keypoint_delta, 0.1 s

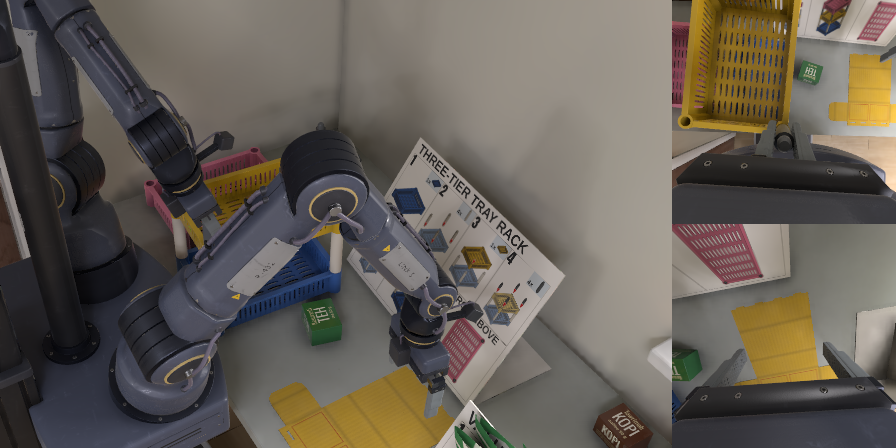R 171 1131 880, 0 100 0, 42 0 -91, 110. L -167 973 1072, 30 94 17, 50 0 -87, 22. Base. Camera 1238, 3 67 75, 100 -4 0

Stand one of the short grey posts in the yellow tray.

R500500500 L500503500510501483490501518 B500500500
